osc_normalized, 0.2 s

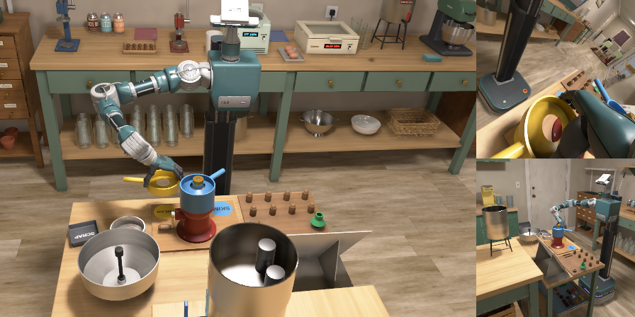R 396 -287 161, 0 0 -100, -36 93 0, 96, tips 16 -22 117, 21 113 120, 4 110 125, -12 106 121, -28 102 104. Base. Camera 1783 -324 1209, -81 18 -56, 17 98 8

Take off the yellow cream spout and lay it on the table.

[-0.001, -0.001, -0.281, 0.000, 0.000, 0.000, -1.00, 0.000, 0.000, 0.000, 0.000, 0.000, 0.000, 0.000, 0.000, 0.000, 0.000, 0.000, 0.000, 0.000, 0.000, 0.000, 0.000, 0.000, 0.000]
